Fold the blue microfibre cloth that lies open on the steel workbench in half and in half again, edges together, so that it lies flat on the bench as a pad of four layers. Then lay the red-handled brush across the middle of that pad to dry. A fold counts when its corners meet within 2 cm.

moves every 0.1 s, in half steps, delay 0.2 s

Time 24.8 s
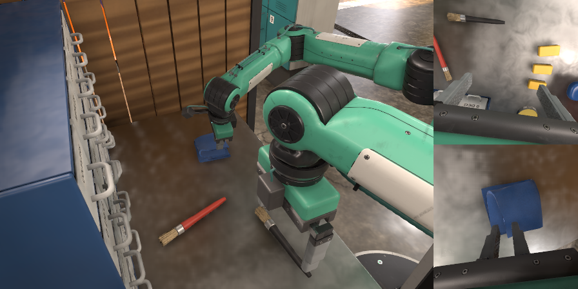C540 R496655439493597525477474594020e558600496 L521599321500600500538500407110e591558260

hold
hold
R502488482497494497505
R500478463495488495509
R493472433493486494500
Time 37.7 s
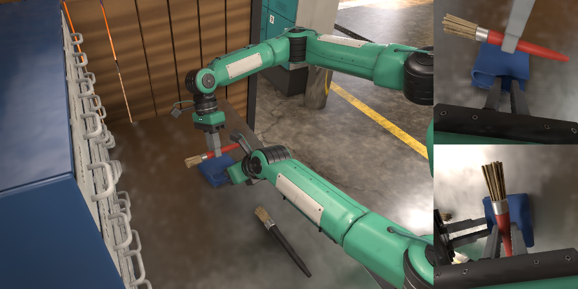C540 R494655424516590460447542574017e561603499 L504660414459570558582500558016e573604303

hold
hold
R505504497 L502500499
R505510495
R506514493 L504502499
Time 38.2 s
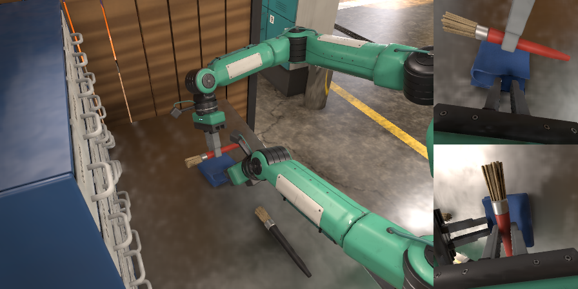C540 R494655424516590460447542574017e561603499 L504661414459570558582500558016e573604303

R506514493
R506512493
R508508492 L502500499
R511504490 L502502499
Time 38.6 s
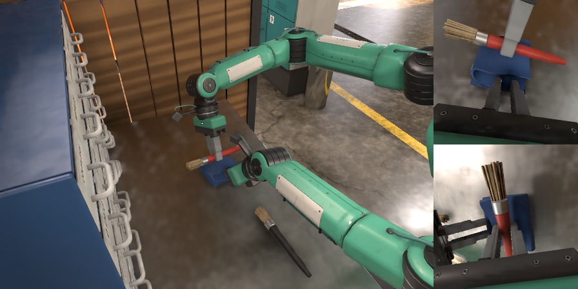C540 R494659423516590460447542574017e561604499 L504661414459570558582500558016e573604303

R511500486
R512500484
R512500484 L502500499
R512500484 L502502499
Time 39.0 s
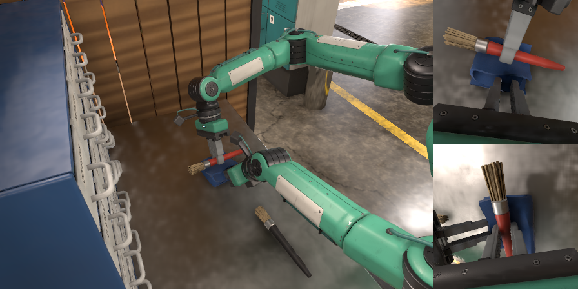C540 R496660421516590460447542574017e561604499 L504662414459570558582500558016e573605303

R511498486
R509498490
R508498492
L502502499
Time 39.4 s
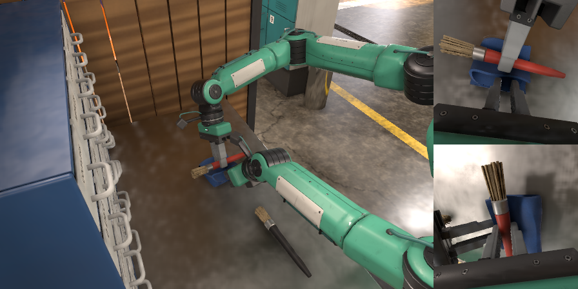C540 R498660418516590460447542574017e561605499 L504662414459570558582500558016e573605303

hold
hold
R502494499
R502486499
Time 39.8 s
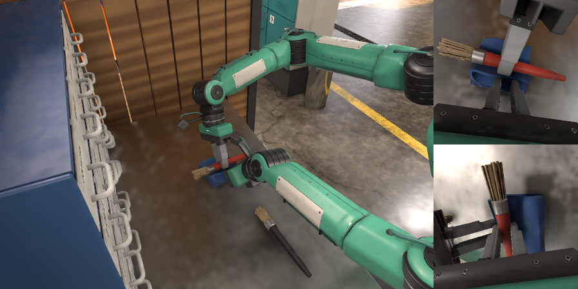C540 R499660418516590460447542574017e561605499 L504662414459570558582500558016e574605303

R499478504499500498500
R493474511499500496500 L504500499
R483478521499498494500 L505492497
R474484533500496492500 L506486493498500500528
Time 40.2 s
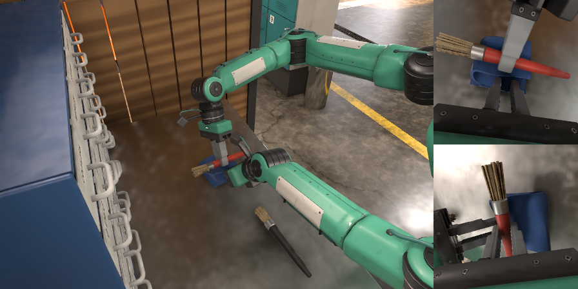C540 R498657419517590459448543574017e561604499 L504662414459570558582500558016e574605303

R467492546500496492500e485500486 L505486487
R461500552500498492500e481498483 L505490481500500500540
R464508547499498494500 L505494481500500500526
R470514538501496494500 L503496486500500500529
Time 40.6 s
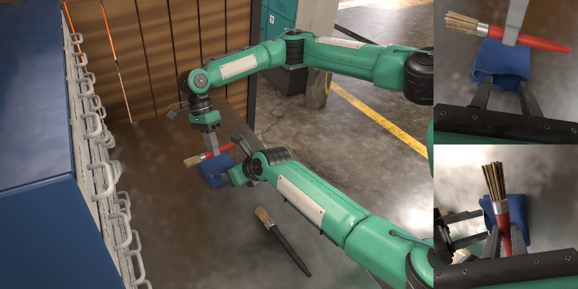C540 R492655427523588459449547572017e559604497 L505660412459571558582500558054e573603301

R481520526501496494500 L502496492
R493522513499498496500
R499516504
R502508500
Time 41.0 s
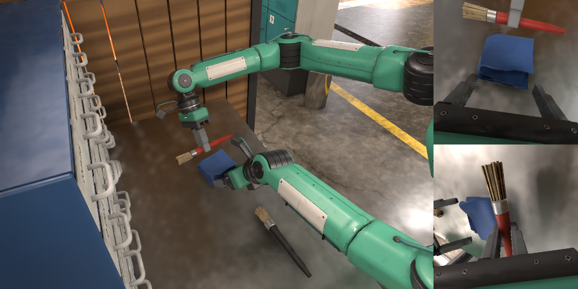C540 R486659434529587460450549571017e555605493 L505660410459571558582500558094e574603298

hold
hold
L504498499
hold
L502498499500500500492
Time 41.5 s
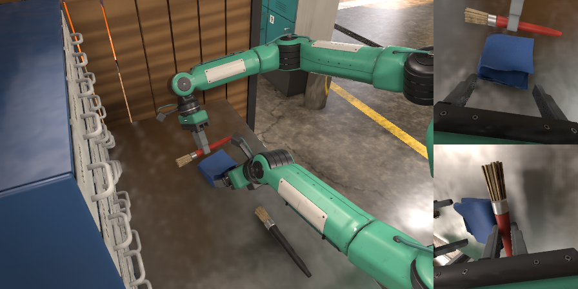C540 R485661435529587459450550571017e555606493 L505660410459571558582500558094e574603298

L500500502
L496504507
L496508509
L497510505
L500510502
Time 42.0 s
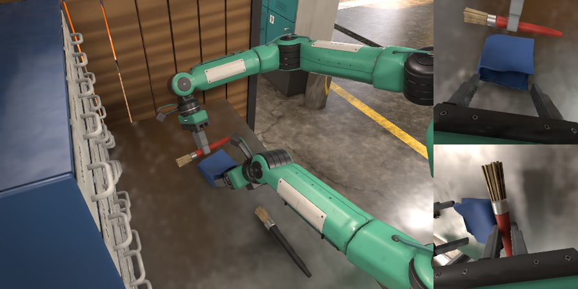C540 R485661435529587459450550571017e555606493 L504661411459571558582500558086e574604300

L502510500
L504506499
L504502499
L502502499
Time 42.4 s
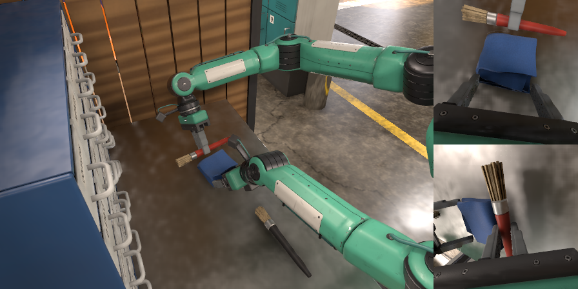C540 R485661435529587459450550571017e555606493 L503663412459571558582500558086e574606301

hold
hold
R506498493
R509498488
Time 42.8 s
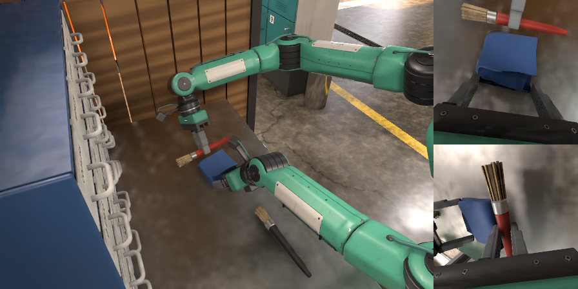C540 R485661435529587459450550571017e555606493 L503664412459571558582500558086e574606301

R511496486
R513496487
R514498485
R514498485
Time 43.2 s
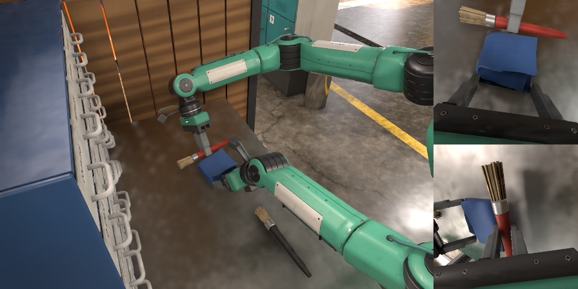C540 R487661432529587459450550571017e555606493 L503664412460571558582499558086e574606301

R512498484
R512498484
R512498484
R513498487
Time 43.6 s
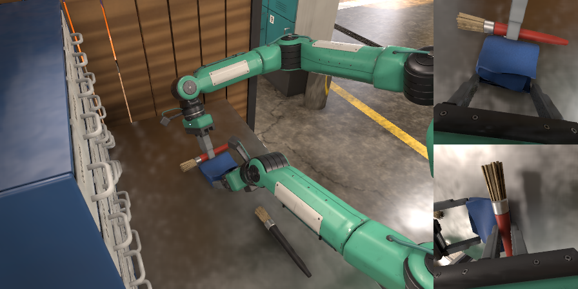C540 R489661429529587459450550571017e556607493 L503664412460571558582499558086e574606301

R511498488
R508498492
hold
hold
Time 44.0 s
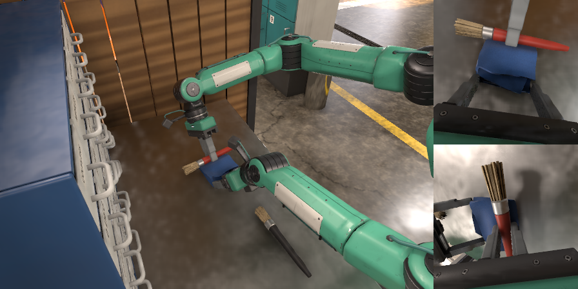C540 R491661426529587459450550571017e556607494 L503664412460571558582499558086e574606301

R502498499
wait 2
R505498495505500505500
R506498493512500509500
R509496490518500512500
R511496486520500513500
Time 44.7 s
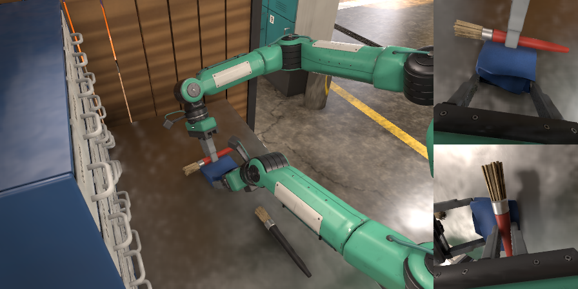C540 R492662426528588461449548571017e556607494 L503664412460571558582499558086e574606301

R511498486520500513500
R511498486518500512500
R512498484516500512500
R514498485516500512500
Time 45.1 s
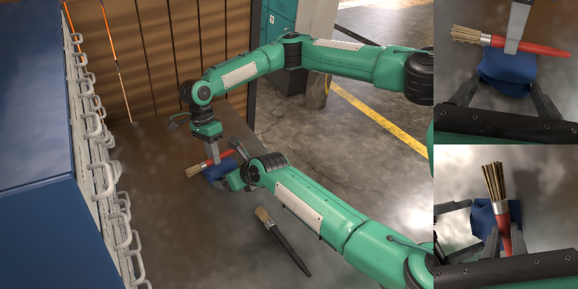C540 R493662423518595475445531577017e556605494 L503664412460571558582499558086e574606301

R512498484512500509500
R511498486509500506500
R511498488
R508498492 L502500499500500502497
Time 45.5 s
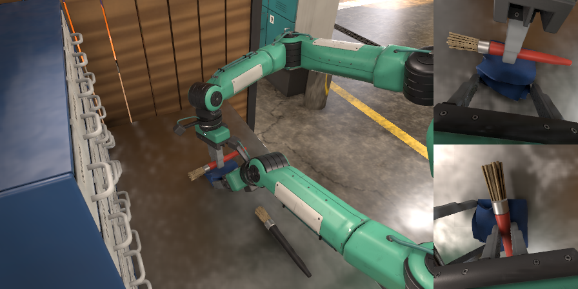C540 R495661420511598484443520580017e555605494 L503664412460571558582499558086e574606301

L502500499500500502496
L502502499500500500490
L502502499498500500503
hold
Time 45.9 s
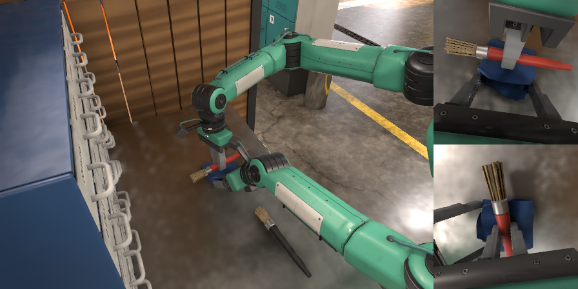C540 R497661419510598486443518580017e555605493 L503664412459570558582500558082e574606301

hold
hold
hold
L504498499500500502504
L505494497500500502509
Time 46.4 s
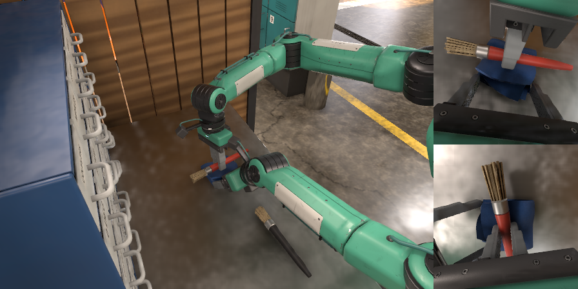C540 R497661419510598486443518580017e555605493 L503664412459571558582499558085e574606301

L510490492
L516486485
L522482478
L525482473
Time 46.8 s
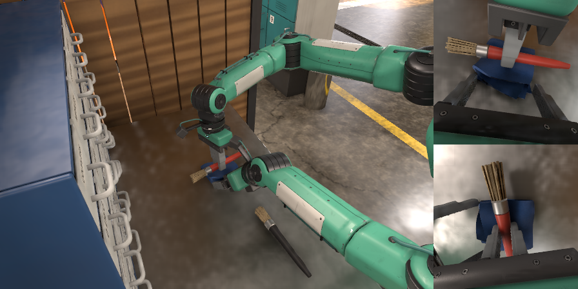C540 R497661419510598486443518580017e555605493 L504662411459570558582500558094e574605300

L524482475
L522484478
L516488485
L511492490
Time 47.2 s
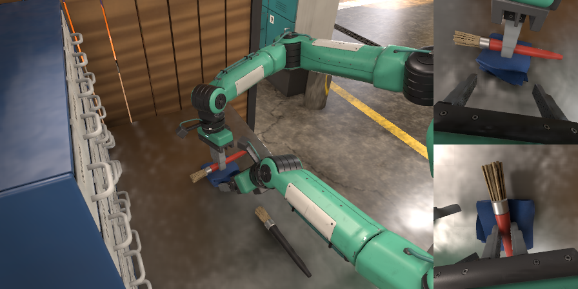C540 R497661419510598486443518580017e555605493 L509659405459570558581500558094e574602291

hold
hold
L502498499
hold
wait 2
